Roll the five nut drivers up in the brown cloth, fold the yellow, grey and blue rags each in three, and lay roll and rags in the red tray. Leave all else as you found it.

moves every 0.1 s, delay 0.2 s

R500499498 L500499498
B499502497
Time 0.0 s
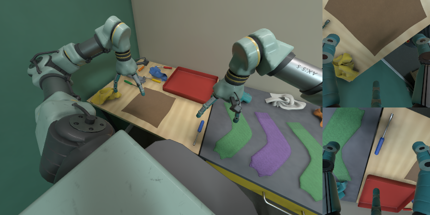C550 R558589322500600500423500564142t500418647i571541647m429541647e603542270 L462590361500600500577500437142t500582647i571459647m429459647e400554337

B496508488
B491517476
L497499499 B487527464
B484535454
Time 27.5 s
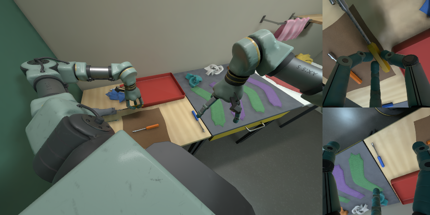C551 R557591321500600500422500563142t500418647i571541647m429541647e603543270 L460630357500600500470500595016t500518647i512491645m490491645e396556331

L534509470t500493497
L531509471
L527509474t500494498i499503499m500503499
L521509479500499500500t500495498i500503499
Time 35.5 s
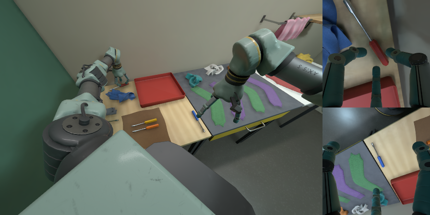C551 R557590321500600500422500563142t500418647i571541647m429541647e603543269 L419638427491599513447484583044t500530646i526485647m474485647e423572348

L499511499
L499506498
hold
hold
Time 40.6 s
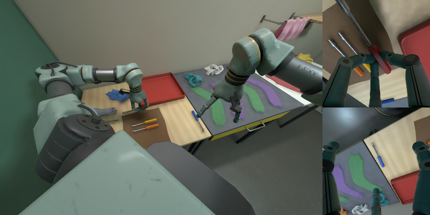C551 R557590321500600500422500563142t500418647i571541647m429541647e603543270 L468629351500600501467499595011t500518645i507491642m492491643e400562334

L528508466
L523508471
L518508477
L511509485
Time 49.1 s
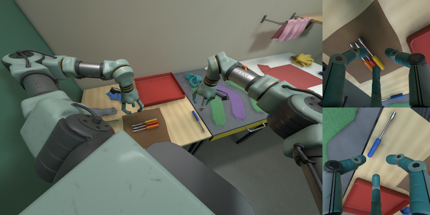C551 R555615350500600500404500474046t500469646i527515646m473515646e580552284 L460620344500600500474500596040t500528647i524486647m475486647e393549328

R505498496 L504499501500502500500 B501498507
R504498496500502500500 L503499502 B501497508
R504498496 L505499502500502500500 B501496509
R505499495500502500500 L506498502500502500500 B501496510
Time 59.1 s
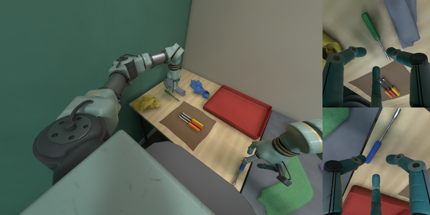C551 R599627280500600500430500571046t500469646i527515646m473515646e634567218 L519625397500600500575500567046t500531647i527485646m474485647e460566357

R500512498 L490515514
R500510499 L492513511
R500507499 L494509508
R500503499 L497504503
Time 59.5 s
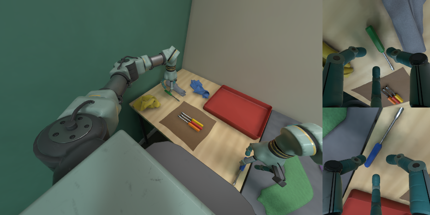C551 R599631280500600500431500572046t500469646i527515646m473515646e633570218 L515631403500600499575501566046t500531647i527485646m474485647e461568357

L498501500
hold
hold
hold
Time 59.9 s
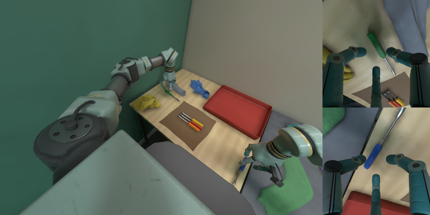C551 R599633280500600500431500572046t500469646i527515646m473515646e633571218 L513633404500600499575500566046t500531647i527485646m474485647e462569356

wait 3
R499499499
hold
hold
R500504499 L500503499
R500508499 L500507499
R500514499 L500513498
R500516499 L500515498
R500517499 L500516498
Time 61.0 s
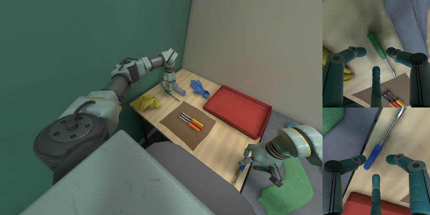C551 R599634280500600500431500572046t500469646i527515646m473515646e633572218 L513634405500600500575500566046t500531647i527485646m474485647e462570356

R499517498 L500516499
R499515499 L500514499
R500513498 L500511498
R500507499 L500506498
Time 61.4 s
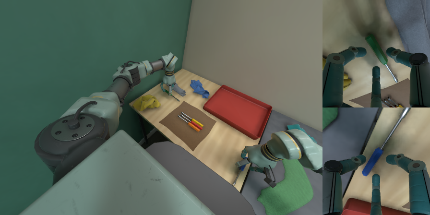C551 R599640280500600500431500572046t500469646i527515646m473515646e632576217 L513640404500600499575501566046t500531647i527485646m474485647e463573355

L500502498
hold
hold
Rt500508500i493497500m507497500 Lt500491499i493504500m508505499
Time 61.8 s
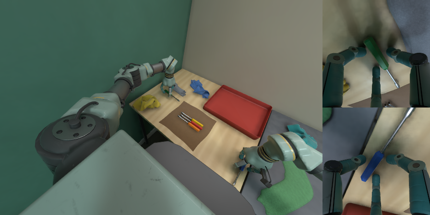C551 R599644280500600500431500572046t500469646i527515646m473515646e631578217 L514644404500600500575500566046t500531647i527485646m474485647e464575355

Rt500511500i490495500m510495500 Lt500487499i490506500m511506499
Rt500511500i490495500m510495500 Lt500488500i490506500m511506500
Rt500501499i498499499m502499499 Lt500498500i497502499m503502499
Rt500505498i494496497m506496497 Lt500495497i493504496m507505496
Rt500510496i489493494m511493494 Lt500490494i487508492m513508492
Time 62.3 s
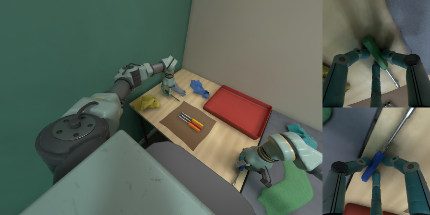C551 R599644280500600500431500572028t500478647i519511647m481511647e631578217 L514644405500600500575500566027t500521647i519489647m482489647e464575355

Rt500513495i485491493m515491493 Lt500488494i486508492m514509492
Ri488492494m512492494 Lt500488495i489508494m512508494
Rt500512495i491492495m509492495
Rt500513495 Lt500488495i494506497m506507496
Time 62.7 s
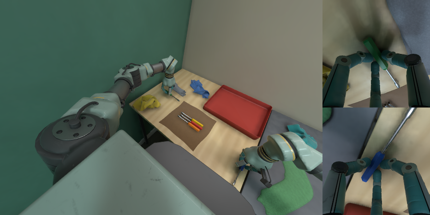C551 R599644280500600500431500572016t500480646i511509643m489509643e631578217 L514644405500600500575500566014t500520645i510491642m491492642e464575355

Lm506507496
Lt500487495i494506497
Lt500490496i498505498m503506498
Lt500495498i503502501m497503501
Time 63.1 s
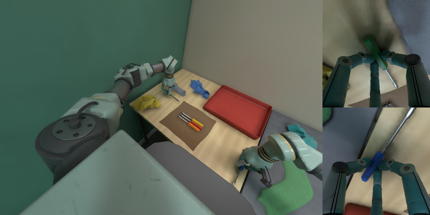C551 R599644280500600500431500572013t500480646i508508642m492508642e631578217 L514644405500600500575500566013t500520646i508492642m493491642e464575355

R500497499 L500496498
R500494499 L500492498e504501500
R500487500 L500485498t500495499i503502501
R500481500 L499477497i502502500
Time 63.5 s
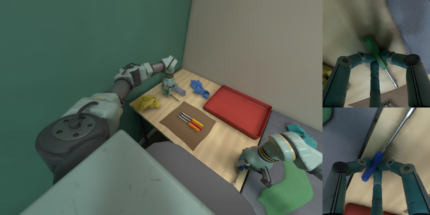C551 R599644280500600500431500572013t500480646i508508642m492508642e631578217 L514643404500600500575500566014t500520646i509491643m491491643e464574355

R500476500500499500500 L500472495t500494498
R499476501500498500500 L501470492i501503500m500503500
R498477502500494500500 L504473488
R496481504500491500500 L507478483
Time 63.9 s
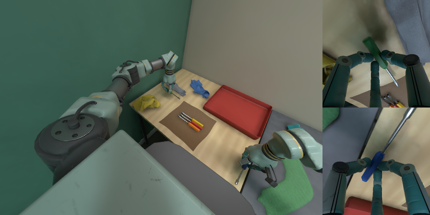C551 R599637280500600500430500572013t500480646i508508642m492508642e632575217 L514636403500600500575500566015t500519646i510491643m491491644e462572356

R495485506500486500500 L511485477500499500500
R493491508500483500500 L513491471500498500500
R493493509500481500500 L515495467
R492495508500480500500 L516497466500498500500
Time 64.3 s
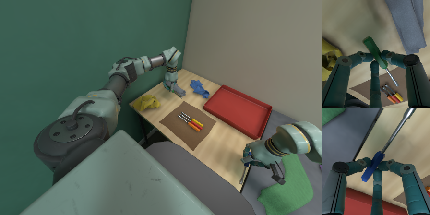C551 R598631282500600500422500562013t500480646i508508642m492508642e633570220 L517629398500600500575500566014t500519646i510491644m491491644e459568356

R492495508500480500500 L516497466500498500500
R492495508500480500500 L516497466
R492495509500480500500 L516497466499498500500
R493495509500480500500 L515497467
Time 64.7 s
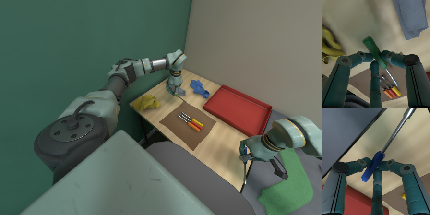C551 R595630285500600500409500541013t500480646i508508642m492508642e632567225 L523628386500600501573500568014t500519646i510491644m491491644e458569356

R492496509500480500500 L515498468500498500500
R492496508501480500500 L514499469
R492496508501480500500 L513500471500498500500
R492496508500480500500 L512500472e512509498
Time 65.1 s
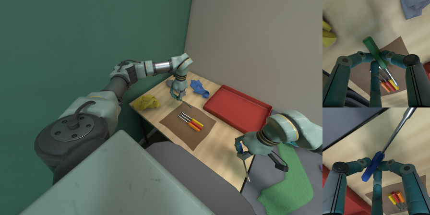C551 R593629289500600499401500517013t500480646i508508642m492508642e631565229 L528628375500600500572500570014t500519646i510491644m491491644e460571356

R492497509500480500500 L511501474
R492497509500480500500 L510502475499499500500
R491497509500480500500 L509503476
R491497508500480500500 L510503477500499500500
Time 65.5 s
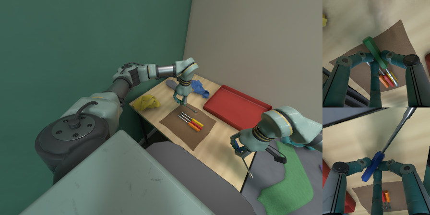C551 R590628292500600500400500492013t500480646i508508642m492508642e629562234 L533629365500600500571500571014t500519646i510491644m491491644e463573355

R491497509500480500500 L509503478500499500500
R492497508500480500500 L509504478
R492497509501480500500 L508504478500499500500
R492498508501480500500 L508504479e511503498
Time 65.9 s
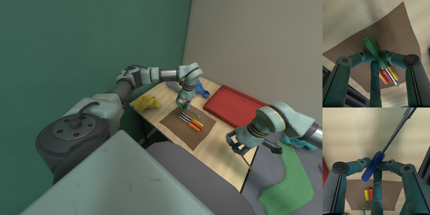C551 R587627296500600500406500467013t500480646i508508642m492508642e627560238 L536630357500600500569500572014t500519646i510491644m491491644e466576355

R493498507500482500500 L507503482500499500500e509501499
R493498506500485500500 L506503485e508501499
R494498505500488500500 L504506489e506505498
R494498505500490500500 L503508492e505507497
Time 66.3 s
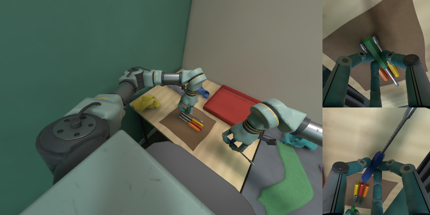C551 R584627299500600500416500445013t500480646i508508642m492508642e625558242 L539632350500600500569500573014t500519646i510491644m491491644e469577354

R495498505500491500500 L502510495e503508497
R495499505500492500500 L501510497
R496499504500493500500 L500511498
R495499503500493500500 L500510498
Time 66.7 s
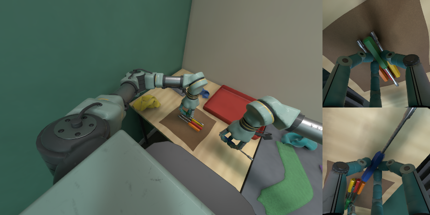C551 R582627301500600500424500435013t500480646i508508642m492508642e624557245 L540636348500600499569501573014t500519646i510491644m491491644e470579353

R497498502501495500500 L500507498
R498498501 L500503498501499499500
hold
R500499499500500500500
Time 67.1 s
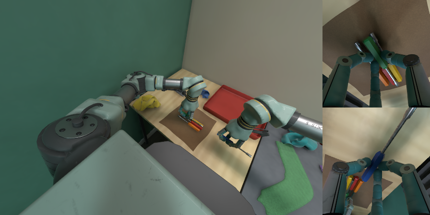C551 R581627303500600500429500429013t500480646i508508642m492508642e623557247 L541639348500600499569501573014t500519646i510491644m491491644e470581352

L499498499500500500500
hold
L500499499
L500501499
L500502499
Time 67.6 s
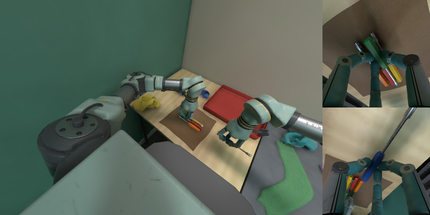C551 R581627303500600500429500429013t500480646i508508642m492508642e623557247 L540640348500600500568500573014t500519646i510491644m491491644e470582352

L500502499
L500501499
hold
hold
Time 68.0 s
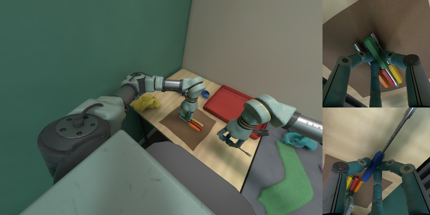C551 R581627303500600500429500429013t500480646i508508642m492508642e623557247 L541641348500600500568500573014t500519646i510491644m491491644e470582352

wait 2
Lt500497499i503501501m496501501
Lt500503500i508498502m491498502
Lt500506500i511496502m487496502
Lt500507500i511496502m488496502
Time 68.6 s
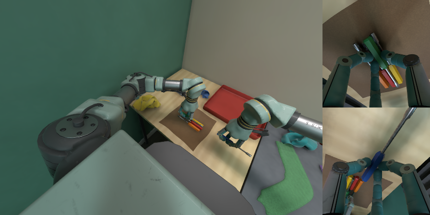C551 R581627303500600500429500429013t500480646i508508642m492508642e623557247 L541641348500600500568500573015t500519646i511491644m490491644e470583352

Li506497501m493497501
hold
hold
hold
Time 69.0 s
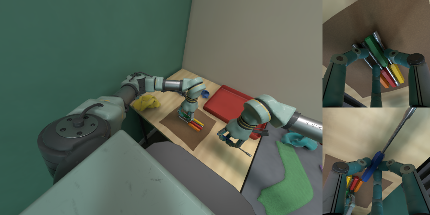C551 R581627303500600500429500429013t500480646i508508642m492508642e623557247 L541641348500600500568500573036t500526646i522487646m478487646e470583352

hold
L499494499
L499488500
L499481501
L498476503
L494475508
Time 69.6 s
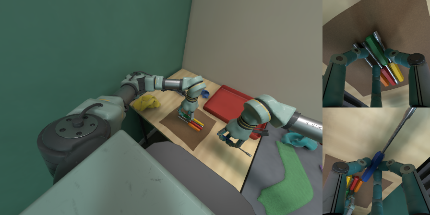C551 R581627303500600500429500429013t500480646i508508642m492508642e623557247 L540639348500600500568500573036t500526646i522487646m478487646e470582352

L488478515
L481482525
R499498499 L476485533
L473486540
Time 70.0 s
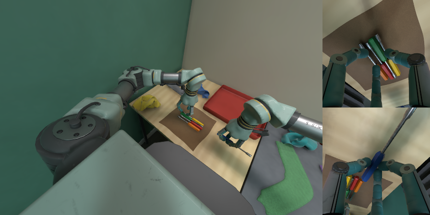C551 R581627303500600500429500429013t500480646i508508642m492508642e623557247 L538631352500600500568500573036t500526646i522487646m478487646e468576354

L471486541
L471486541
L472486540
L475488535
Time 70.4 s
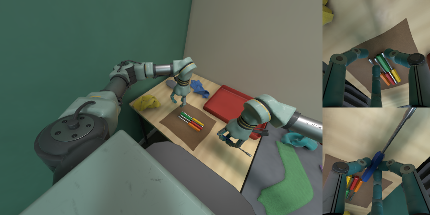C551 R581627303500600500429500429013t500480646i508508642m492508642e623557247 L528626366500600500568500573036t500526646i522487646m478487646e459571356

L479489530
L484492521
L490493514
L495496506
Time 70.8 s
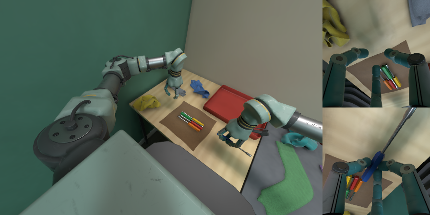C551 R581627303500600500429500429013t500480646i508508642m492508642e623557247 L520623379500600500568500573036t500526646i522487646m478487646e453566356

L498497501
hold
hold
hold
R497499502
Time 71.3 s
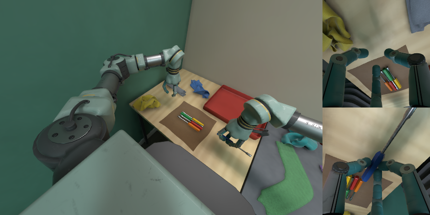C551 R581627303500600500429500429013t500480646i508508642m492508642e623557247 L517621382500600500568500573036t500526646i522487646m478487646e451565356

R493499507
R486499514500499500500
R480498520
R473498527
R469498532
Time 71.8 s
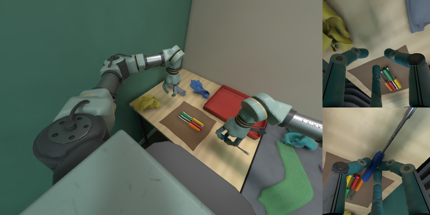C551 R579627305500600500429500429013t500480646i508508642m492508642e621557250 L517621382500600500568500573036t500526646i522487646m478487646e451565356

R466499535500499500500
R465499536
R464498537501499500500
R464498537501499500500
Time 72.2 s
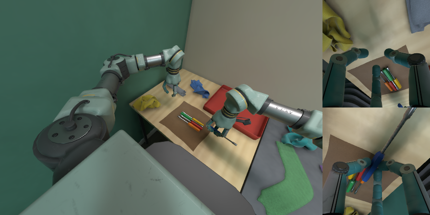C551 R568627317500600499430500429013t500480646i508508642m492508642e611557262 L517622382500600500568500573036t500526646i522487646m478487646e451565356

R465498537
R465499536501499500500
R468500533501499500500
R472503530
